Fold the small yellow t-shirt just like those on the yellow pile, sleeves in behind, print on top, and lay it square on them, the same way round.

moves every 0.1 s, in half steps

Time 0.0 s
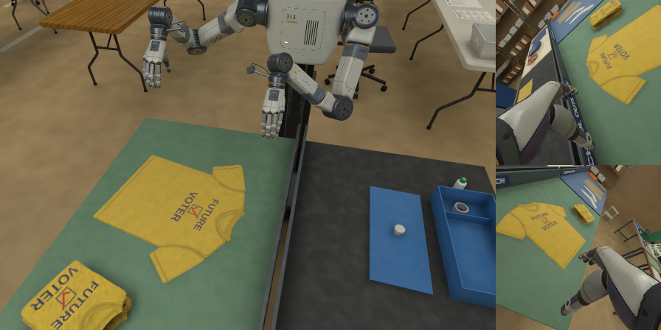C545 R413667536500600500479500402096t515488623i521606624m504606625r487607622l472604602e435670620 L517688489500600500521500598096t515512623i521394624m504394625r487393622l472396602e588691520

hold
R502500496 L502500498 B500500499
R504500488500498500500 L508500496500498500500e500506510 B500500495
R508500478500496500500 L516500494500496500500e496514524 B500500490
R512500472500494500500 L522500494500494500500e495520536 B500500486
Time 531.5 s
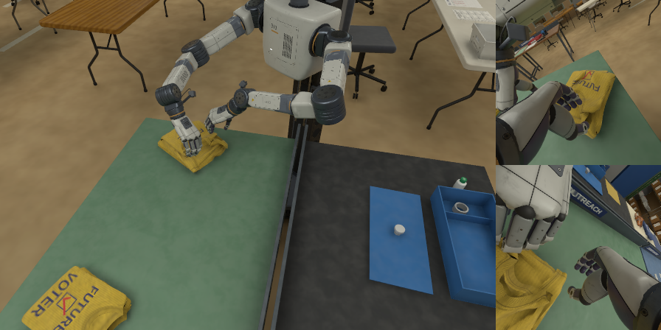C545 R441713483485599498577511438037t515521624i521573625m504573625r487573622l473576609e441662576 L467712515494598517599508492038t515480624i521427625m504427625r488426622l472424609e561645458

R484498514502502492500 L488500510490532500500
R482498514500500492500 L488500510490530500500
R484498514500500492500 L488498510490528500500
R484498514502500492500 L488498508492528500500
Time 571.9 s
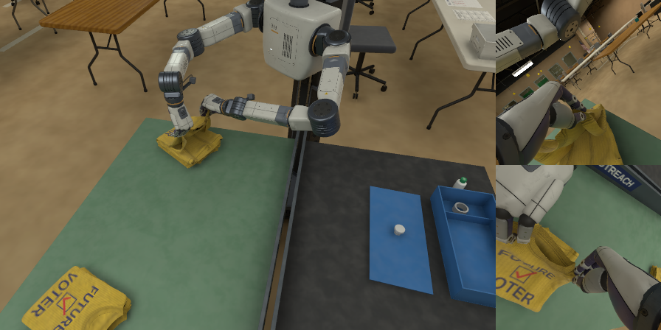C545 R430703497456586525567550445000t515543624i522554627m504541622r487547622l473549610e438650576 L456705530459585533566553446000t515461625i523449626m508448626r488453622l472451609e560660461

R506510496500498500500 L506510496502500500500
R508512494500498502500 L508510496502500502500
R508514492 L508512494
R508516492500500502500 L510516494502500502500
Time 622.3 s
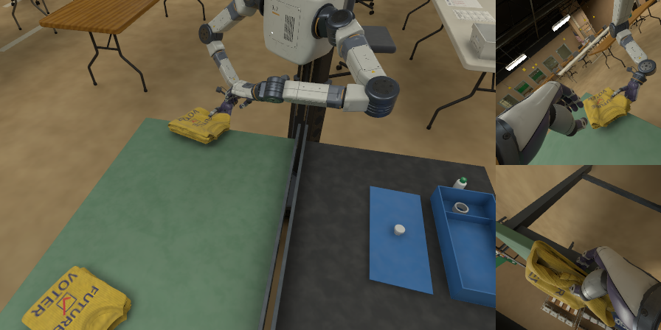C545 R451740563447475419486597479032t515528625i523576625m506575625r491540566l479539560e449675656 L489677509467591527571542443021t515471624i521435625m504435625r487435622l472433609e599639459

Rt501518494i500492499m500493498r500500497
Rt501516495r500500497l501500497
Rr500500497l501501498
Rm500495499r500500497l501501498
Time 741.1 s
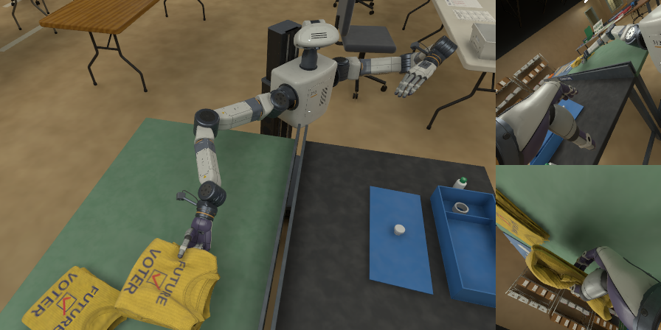C545 R450715366471474408493597475030t515530624i524576626m507576625r490542559l478540553e458694495 L655681531471592474571539559096t515512623i521395624m504394625r487393622l473399604e695696618

R480500504500502500500
R478500502500504500500
R478498502
R478498504498502500500
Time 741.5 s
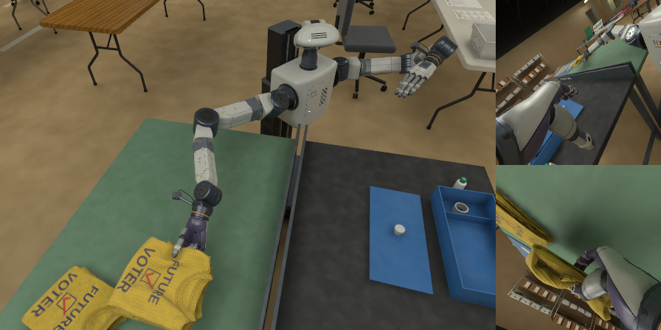C545 R446715366470474408493597475030t515530624i524576626m507576625r490542559l478540553e458693495 L655681531471592474571539559096t515512623i521395624m504394625r487393622l473399604e695696618

R476498504498504500500
R474500504
R472500504500504500500e498504502
R470500504500504500500e498504502
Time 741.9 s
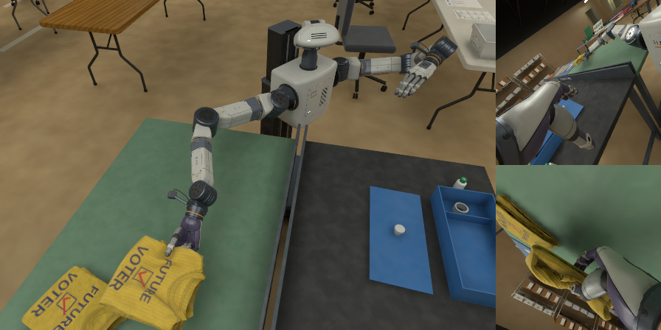C545 R440716367467474409492597475030t515530624i524576626m507576625r490542559l478540553e457693496 L655681531471592474571539559096t515512623i521395624m504394625r487393622l473399604e695696618

R468498504498504502500e498502504
R468498506498504502500e498498500
R466500507500504500500e498500502
R464500507500506500500
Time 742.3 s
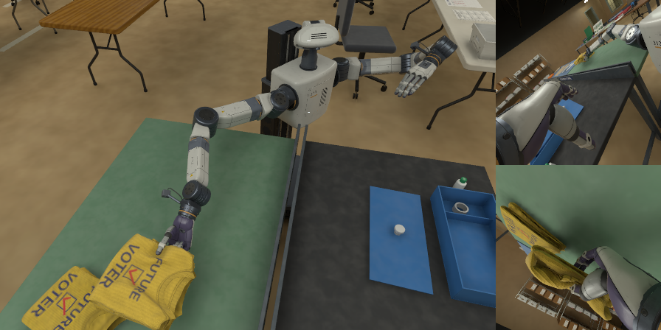C545 R433716368465474410491597475030t515530624i524576626m507576625r490542559l478540553e457693497 L655681531471592474571539559096t515512623i521395624m504394625r487393622l473399604e695696618

R462500505498506500500
R462502505498506500500
R460502507498506500500
R460502507500506500500
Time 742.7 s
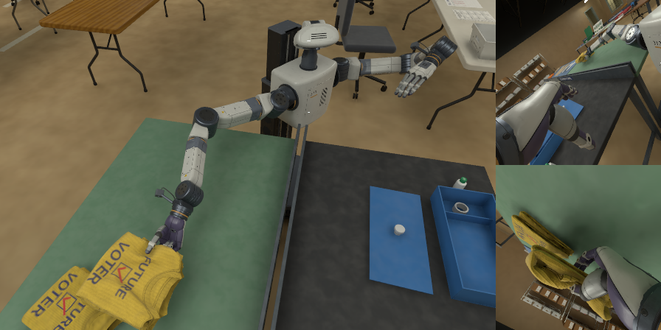C545 R425716370461473412490596475030t515530624i524576626m507576625r490542559l478540553e457693497 L655681531471592474571539559096t515512623i521395624m504394625r487393622l473399604e695696618

R458500507500506500500
R460500505498508500500
R460500505498508502500
R462502505498508502500
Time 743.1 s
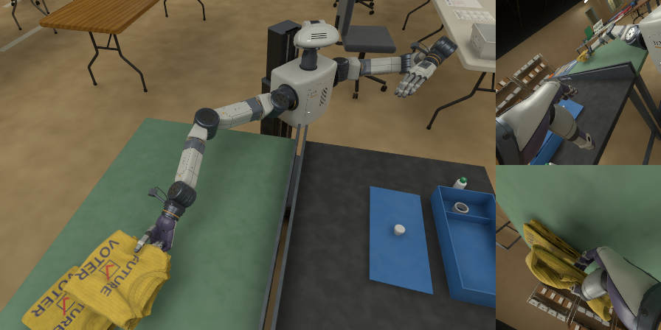C545 R418716370457473414489596475030t515530624i524576626m507576625r490542559l478540553e458694496 L655681531471592474571539559096t515512623i521395624m504394625r487393622l473399604e695696618

R462502505500508500500
R464502505500508500500
R466502505498508500500
R470502502498506500500
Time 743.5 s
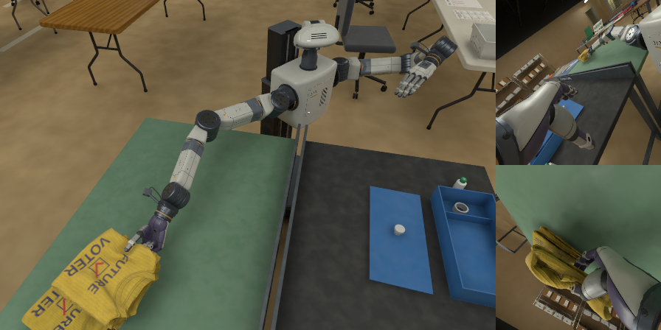C545 R410717372453472416487596476030t515530624i524576626m507576625r490542559l478540553e459695494 L655681531471592474571539559096t515512623i521395624m504394625r487393622l473399604e695696618

R470502502498506500500
R472502502
R474502502500504502500
R474502502
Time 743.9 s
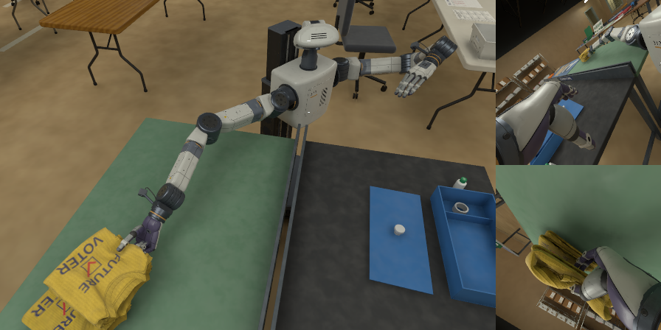C545 R404718372450472418486596476030t515530624i524576626m507576625r490542559l478540553e460696492 L655681531471592474571539559096t515512623i521395624m504394625r487393622l473399604e695696618

R474502502500502500500
R476504502498502500500
R478504500498504500500
R480504500
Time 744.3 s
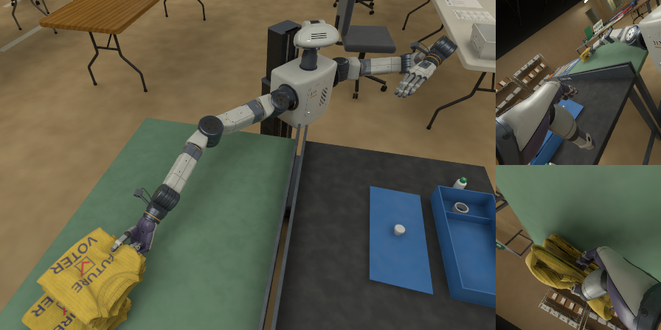C545 R399719372448472419485596476030t515530624i524576626m507576625r490542559l478540553e461698490 L655681531471592474571539559096t515512623i521395624m504394625r487393622l473399604e695696618

R482504500500502500500
R486504500500502500500
R488504498
R490504498500502500500
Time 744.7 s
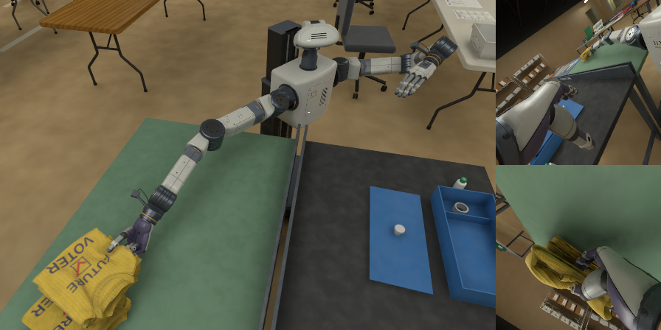C545 R396720372447472420485596476030t515530624i524576626m507576625r490542559l478540553e463701488 L655681531471592474571539559096t515512623i521395624m504394625r487393622l473399604e695696618

R494506498500502500500
R496504498
R498502498
R498502498
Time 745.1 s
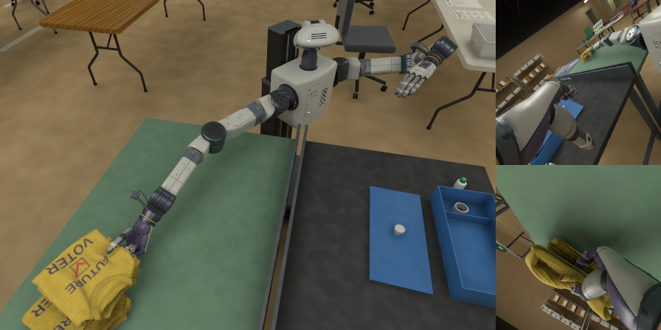C545 R395721372447472420485596477030t515530624i524576626m507576625r490542559l478540553e464702486 L655681531471592474571539559096t515512623i521395624m504394625r487393622l473399604e695696618

R498504498
R498504498
R498502498
R498502498
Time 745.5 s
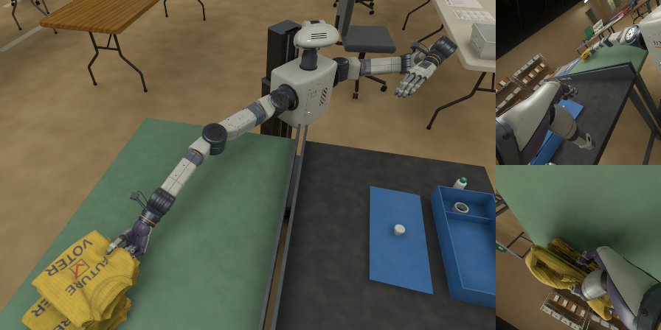C545 R395722371447472420485596476030t515530624i524576626m507576625r490542559l478540553e465704485 L655681531471592474571539559096t515512623i521395624m504394625r487393622l473399604e695696618

R498502498
R498502498
R498502500
R500502500
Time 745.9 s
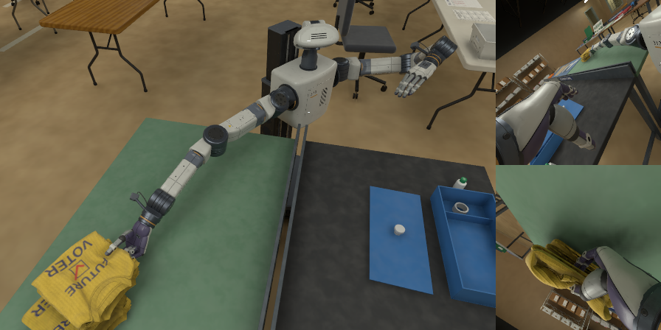C545 R394722371447472420485596477030t515530624i524576626m507576625r490542559l478540553e467705484 L655681531471592474571539559096t515512623i521395624m504394625r487393622l473399604e695696618

R500502500
R500502498
hold
R498502498
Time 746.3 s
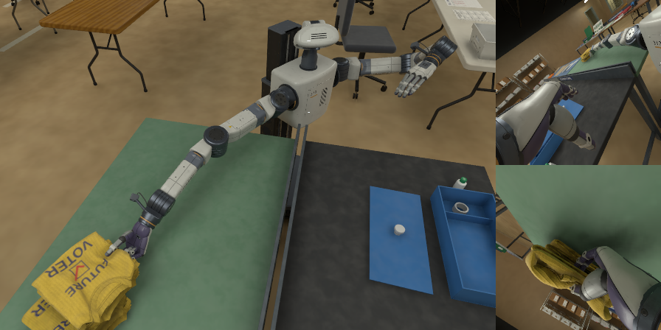C545 R394723371447472420485596477030t515530624i524576626m507576625r490542559l478540553e467705483 L655681531471592474571539559096t515512623i521395624m504394625r487393622l473399604e695696618

hold
hold
R500500500
hold
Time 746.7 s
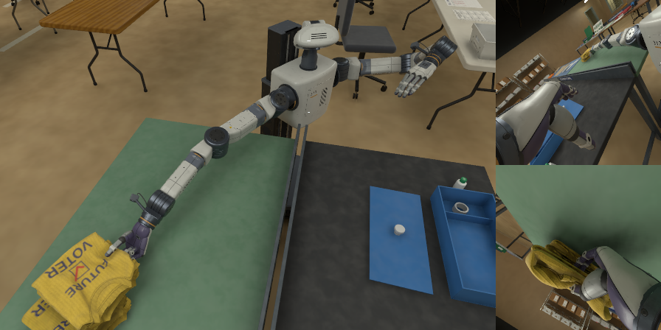C545 R394723371447472420485596477030t515530624i524576626m507576625r490542559l478540553e468706483 L655681531471592474571539559096t515512623i521395624m504394625r487393622l473399604e695696618

hold
R500500500
hold
hold
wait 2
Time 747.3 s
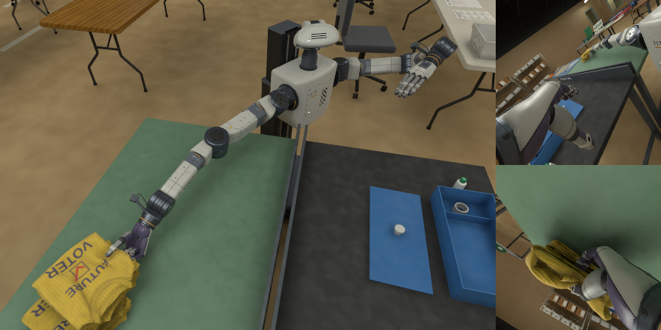C545 R394724371447472420485596477030t515530624i524576626m507576625r490542559l478540553e468706483 L655681531471592474571539559096t515512623i521395624m504394625r487393622l473399604e695696618

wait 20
Rt500506499i500497499
R500500500t500505499r500500501l501500501
Rt500504500m499497500
Ri500497500r500499502l501500502
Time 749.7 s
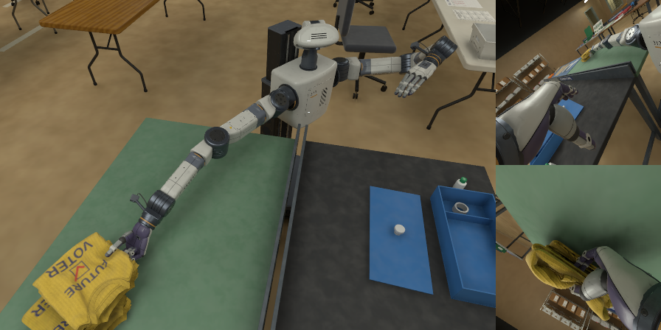C545 R394724371447472420485596477032t515529625i524576625m506576625r490542560l479540554e468706482 L655681531471592474571539559096t515512623i521395624m504394625r487393622l473399604e695696618

R500500500r500499502
Rt501505499i500497500
Rr500500501l500499501
Rr500500501
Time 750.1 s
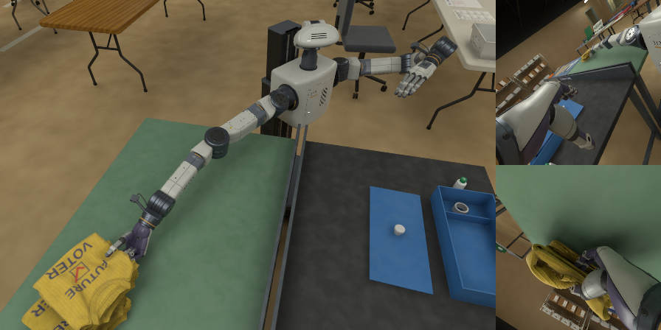C545 R394724371447472420485596477032t515529625i524576626m506576626r490541562l479540556e468706482 L655681531471592474571539559096t515512623i521395624m504394625r487393622l473399604e695696618

Rt500504499r500500501
Rl500500501
Rr500500501
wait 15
Ri500498500m500497500
R500498500t500494501i500505501m500505501r500500501l501500501
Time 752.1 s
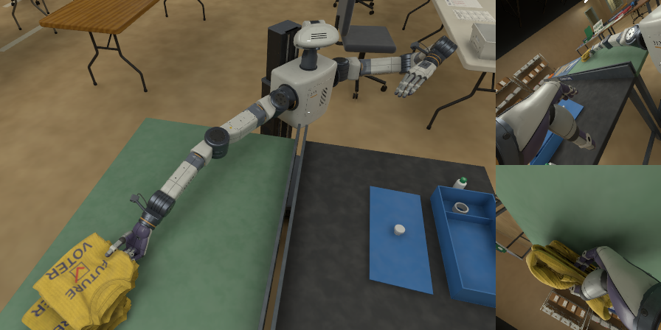C545 R394724371447472420485596477033t515528625i524576626m506576626r490541563l478539557e468706482 L655681531471592474571539559096t515512623i521395624m504394625r487393622l473399604e695696618

R500496500t500474501i500518501m500519501r500500502l501500502
Rt500462499i500527499m500527500l500500502
R500496500t500467497i500523497m500525498r500500502
Ri499515496m500518497l500500501
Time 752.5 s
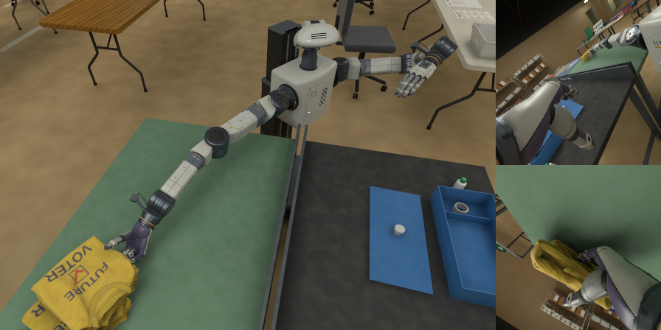C545 R394723371447472420485596476093t515494625i524603625m506602626r490541565l478539559e468706482 L655681531471592474571539559096t515512623i521395624m504394625r487393622l473399604e695696618

R500498498i499504498m500506498r500499501
R500500498i500502499m500503499
R500500498
hold
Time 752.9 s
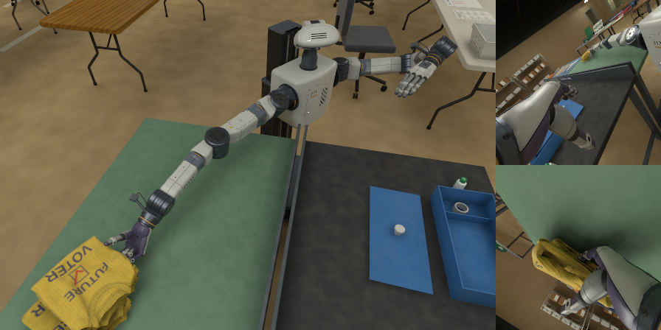C545 R394722371447472420485596476096t515488623i523602625m506608625r490540566l479539560e468706482 L655681531471592474571539559096t515512623i521395624m504394625r487393622l473399604e695696618

R500498500
Rm500499500
R500498500
R500496500
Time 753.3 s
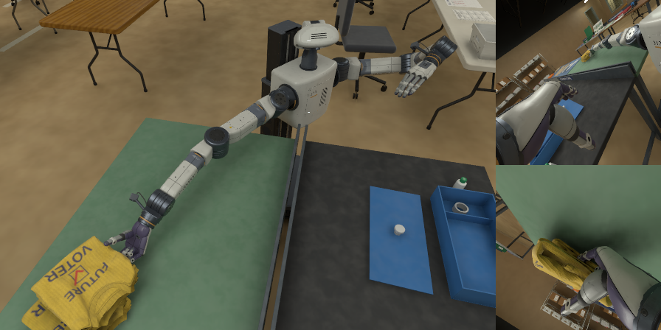C545 R394722371447472420485596476096t515488623i523601626m506608625r490540566l479539560e468706482 L655681531471592474571539559096t515512623i521395624m504394625r487393622l473399604e695696618

Rm500499500
R500496500i500505498
Ri501506498
hold
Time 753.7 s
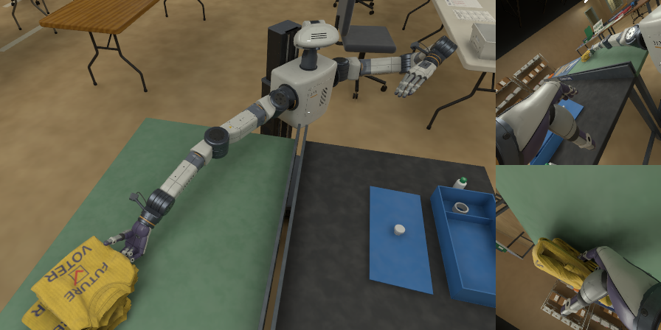C545 R394722371447472420485596476096t515488623i523603625m506607625r490540566l479539560e468706482 L655681531471592474571539559096t515512623i521395624m504394625r487393622l473399604e695696618

Ri501505498
Ri500501500
Ri500499500
hold
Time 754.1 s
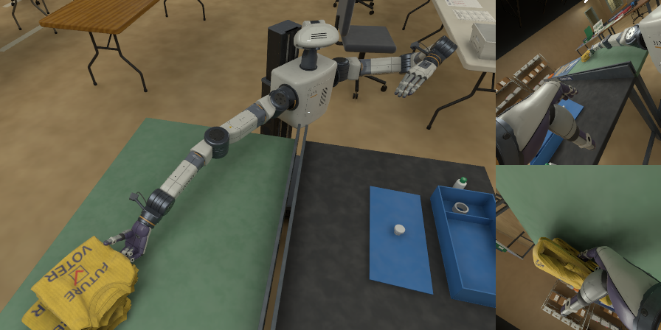C545 R394722371447472420485596476096t515488623i524606624m506607625r490540566l479539560e468706482 L655681531471592474571539559096t515512623i521395624m504394625r487393622l473399604e695696618

hold
hold
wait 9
R500502500
hold
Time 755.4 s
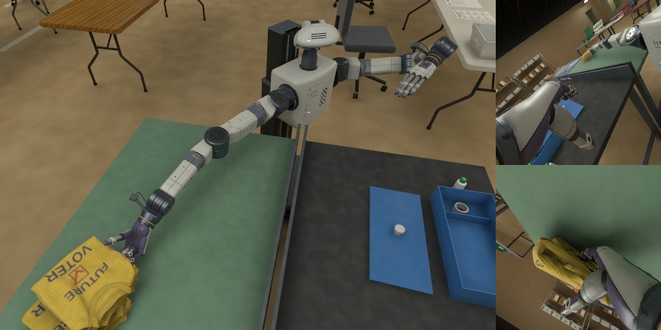C545 R394722371447472420485596476096t515488623i524606624m506607625r490540566l479539560e468706482 L655681531471592474571539559096t515512623i521395624m504394625r487393622l473399604e695696618

hold
hold
R502500502
R504500504
R506498506
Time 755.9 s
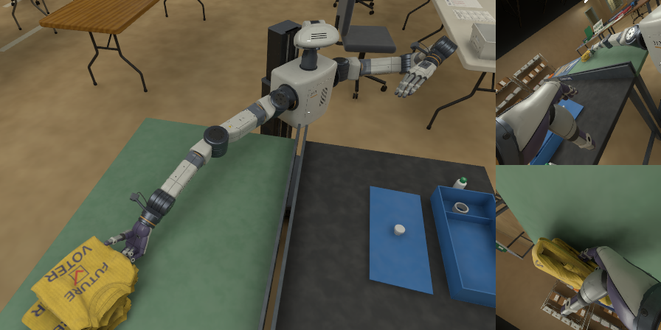C545 R395722371447472420485596476096t515488623i524606624m506607625r490540566l479539560e467705484 L655681531471592474571539559096t515512623i521395624m504394625r487393622l473399604e695696618

R508500506
R508500506
R508500506
R508500508
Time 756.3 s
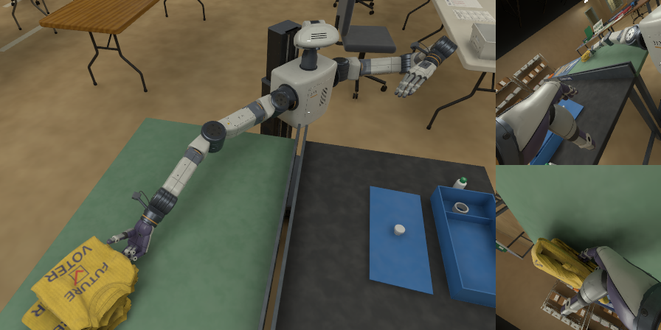C545 R396722372447472420485596476096t515488623i524606624m506607625r490540566l479539560e464702487 L655681531471592474571539559096t515512623i521395624m504394625r487393622l473399604e695696618

R510500508
R510500510
R512500510
R512500512
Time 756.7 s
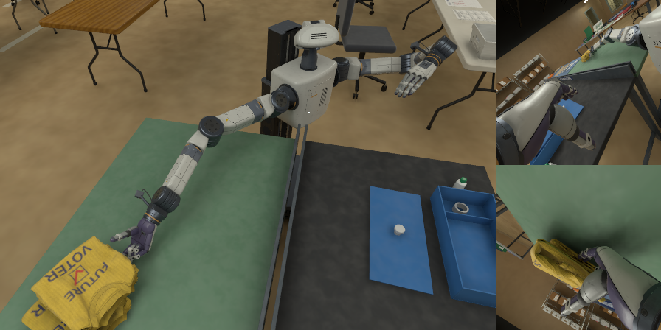C545 R398722374447472420485596476096t515488623i524606624m506607625r490540566l479539560e461698490 L655681531471592474571539559096t515512623i521395624m504394625r487393622l473399604e695696618

R512500512498500500500
R514500514
R514498516
R514498516
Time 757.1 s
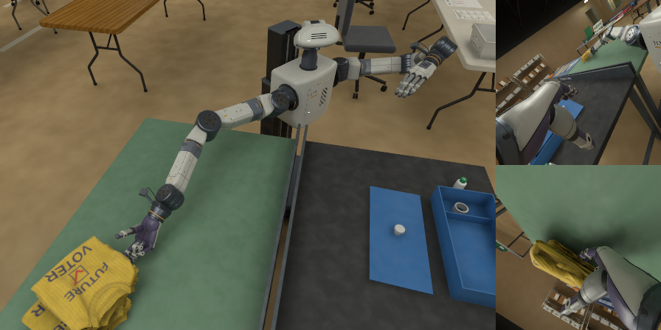C545 R401722377447471420485596475096t515488623i524606624m506607625r490540566l479539560e458694494 L655681531471592474571539559096t515512623i521395624m504394625r487393622l473399604e695696618

R512500518500500502500
R512500518
R510498518
R508498520
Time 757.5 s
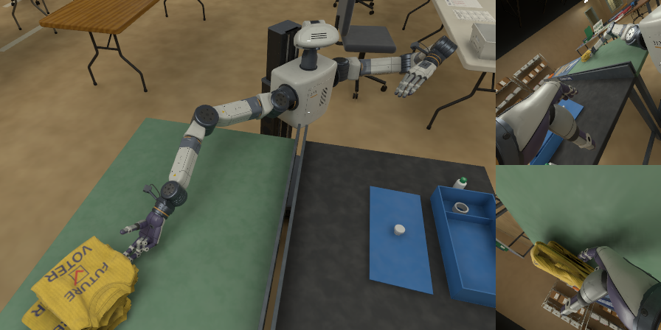C545 R403721380447471420484596475096t515488623i524606624m506607625r490540566l479539560e456691499 L655681531471592474571539559096t515512623i521395624m504394625r487393622l473399604e695696618

R506500520498500500500
R504498520494502504500
R504496520488502508500
R504494520486500510500
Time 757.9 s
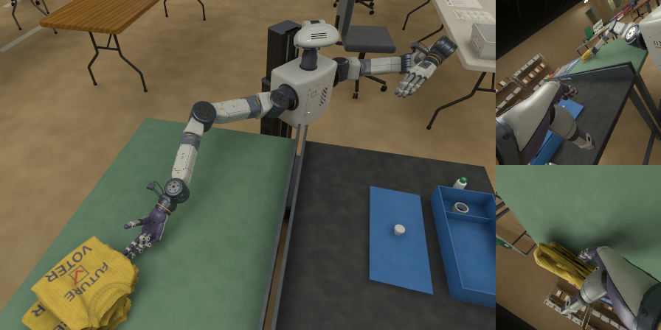C545 R405721384447468422482595473096t515488623i524606624m506607625r490540566l479539560e453691504 L655681531471592474571539559096t515512623i521395624m504394625r487393622l473399604e695696618

R502490520486500510500
R502486518486500508500
R502484518488500508500
R502482518488500508500
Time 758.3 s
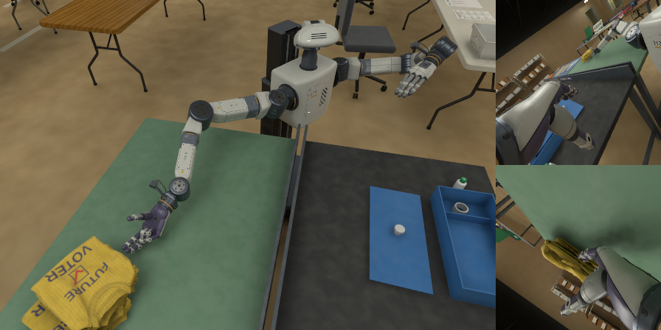C545 R405718389450456426476590463096t515488623i524606624m506607625r490540566l479539560e450693508 L655681531471592474571539559096t515512623i521395624m504394625r487393622l473399604e695696618

R500482516488500508500
R498482516488502508500
R500482514490500508500
R500482512492500506500
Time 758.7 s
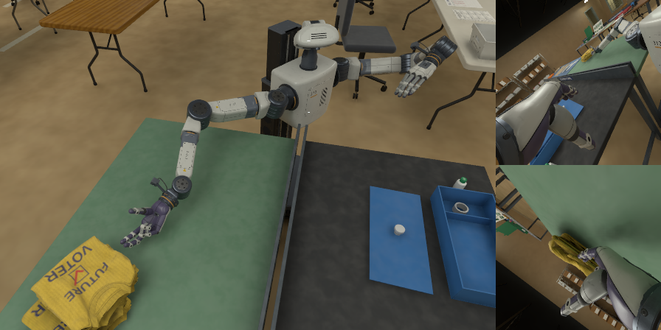C545 R406714392452447430471585456096t515488623i524606624m506607625r490540566l479539560e448695512 L655681531471592474571539559096t515512623i521395624m504394625r487393622l473399604e695696618

R498482512492500506500
R498484510492500506500
R498486510492500504500
R496488510494500504500
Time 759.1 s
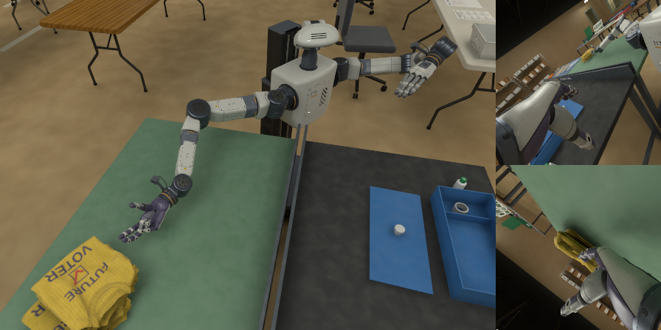C545 R405711394454442433468582452096t515488623i524606624m506607625r490540566l479539560e447696514 L655681531471592474571539559096t515512623i521395624m504394625r487393622l473399604e695696618

R496488508494502504500
R498490508496502504500
R498490506496500504500
R498490506
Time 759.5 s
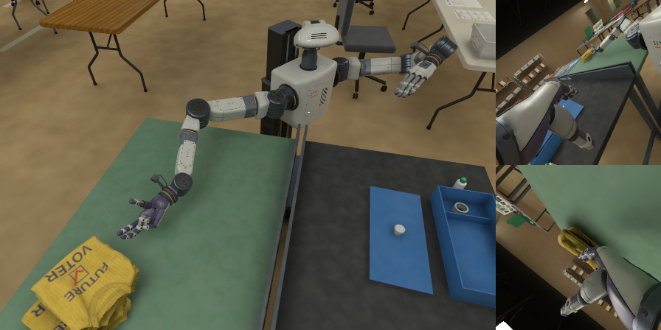C545 R405708396455438435465579449096t515488623i524606624m506607625r490540566l479539560e447696516 L655681531471592474571539559096t515512623i521395624m504394625r487393622l473399604e695696618

R498492504496500502500e498508506
Re498512504
hold
R500500500
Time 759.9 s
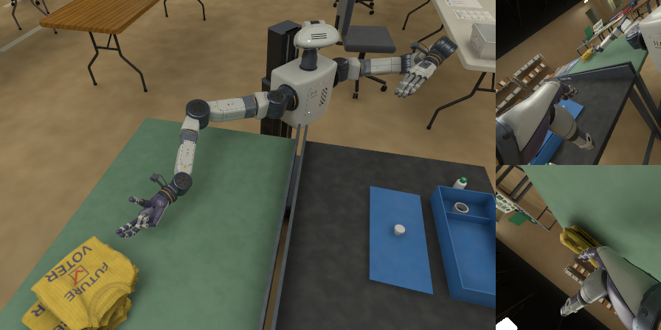C545 R404707397456437436464577448096t515488623i524606624m506607625r490540566l479539560e447698517 L655681531471592474571539559096t515512623i521395624m504394625r487393622l473399604e695696618

hold
hold
Rt505503501i500502499
Rt534524502i500512495m500507499r500500505l500500501
Rt557554489i501524486m499522495r498509535l499500516
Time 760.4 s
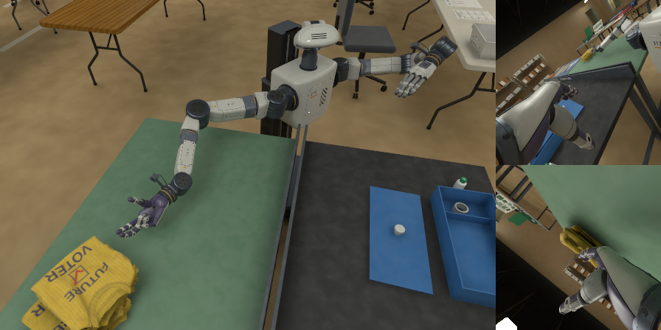C545 R404707397456437436464577448096t518489624i524607623m506607625r490540566l479539560e447698517 L655681531471592474571539559096t515512623i521395624m504394625r487393622l473399604e695696618

Rt554581469i502529480m498538484r494552554l492521540
Rt517589453i502524480m498536480r492596531l483565536
Rt487566461m499519488r492595497l481580510
Rm500508493r499557477l487557490
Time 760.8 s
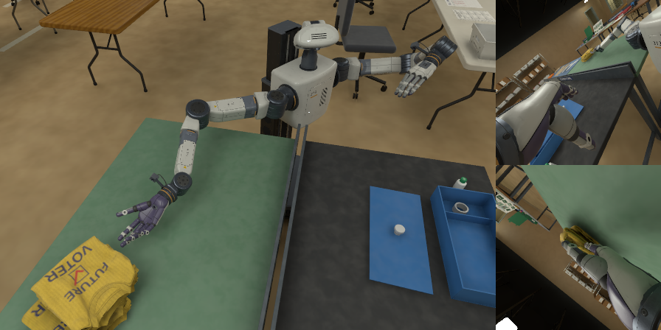C545 R404707397456437436464577448039t572589582i526639603m504649607r482626613l463595603e447698517 L655681531471592474571539559096t515512623i521395624m504394625r487393622l473399604e695696618

Rt484514492i501505494m500505495r501518485l496526483
Rt492506497i501504495r501505494l500509492
Rr500503496
R498502498t498501500i500503496r500503496l501502498
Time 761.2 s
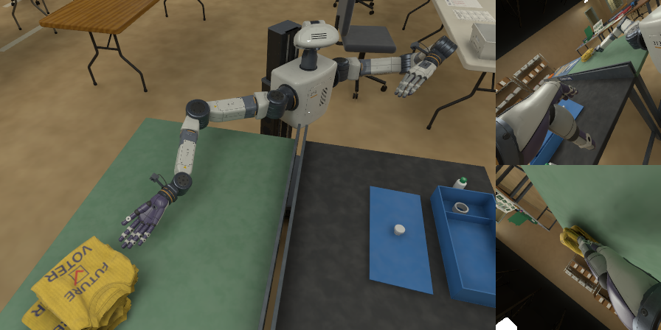C545 R404707397456437436464577448029t557603574i527642599m505653602r483642601l460622586e447698517 L655681531471592474571539559096t515512623i521395624m504394625r487393622l473399604e695696618

R496502496i500502498l500501499
R496502494t501500500l500501498
R496502494t500500499i500502498l500501499
R496504494t499500500i500502497l500501498
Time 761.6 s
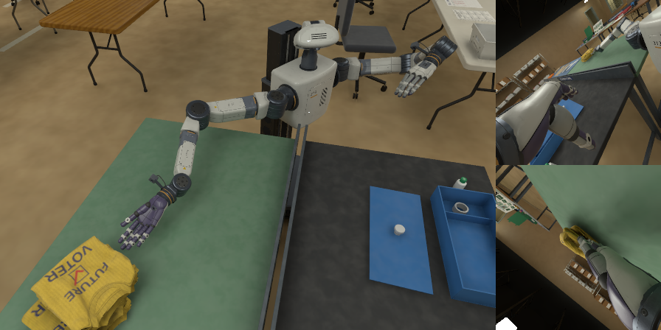C545 R404707396456437436464577448030t556604574i527644597m505654602r483642601l460623586e447698516 L655681531471592474571539559096t515512623i521395624m504394625r487393622l473399604e695696618

R496504492t499500500i500501498l500501499
R494504490l500501498
R494504490i500501498l500501499
R494504490i500501498l499501498
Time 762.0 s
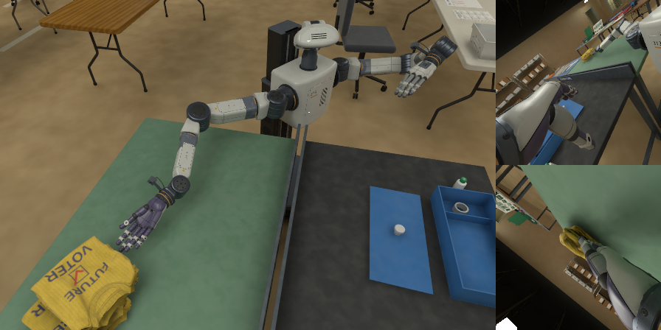C545 R403708394456437436464577448029t555604574i527642599m505654602r483642601l461622586e448699513 L655681531471592474571539559096t515512623i521395624m504394625r487393622l473399604e695696618

R494504488t501500500l499501499
R492502488t500500501l499501498
R494502486t499500500l500501499
R494500486t499500500l500501498
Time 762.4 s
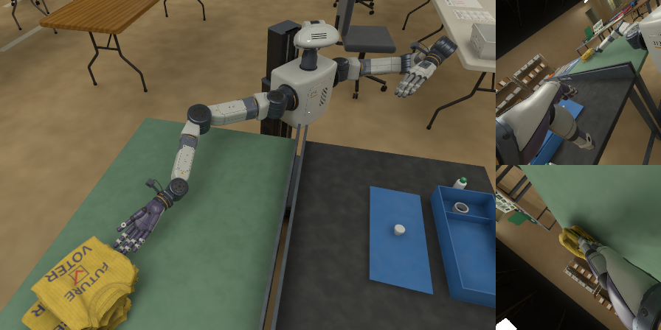C545 R401708391456437436464577448028t556604575i526641600m505654602r483642601l460622586e449700511 L655681531471592474571539559096t515512623i521395624m504394625r487393622l473399604e695696618

R492500486l500501499
R492500486l500501498
R492500484l500501499
R492500484l500501498
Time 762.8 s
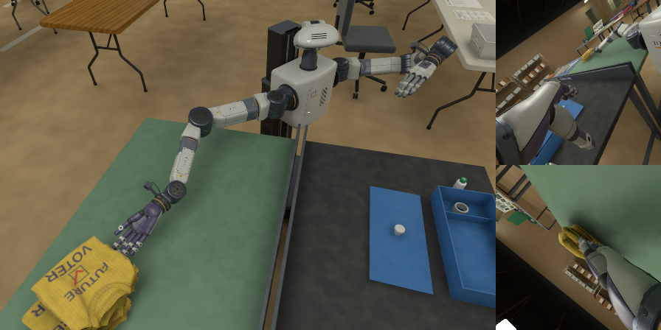C545 R400708389456437436464577448028t555604574i526641600m505654602r483642601l460622586e450701507 L655681531471592474571539559096t515512623i521395624m504394625r487393622l473399604e695696618

R492500486l500501499
R492500486l500501498
R492500486
R494502486m500499501
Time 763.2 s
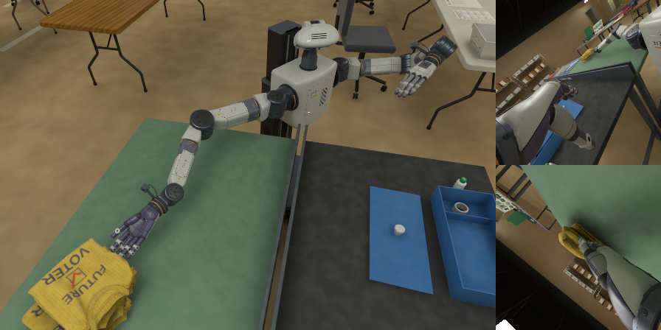C545 R398708385456437436464577448029t555604574i526641600m505654601r483642601l461622587e452701504 L655681531471592474571539559096t515512623i521395624m504394625r487393622l473399604e695696618

R494502486
R492500488l499502498
R494500488m499500500
R494500490l499502497
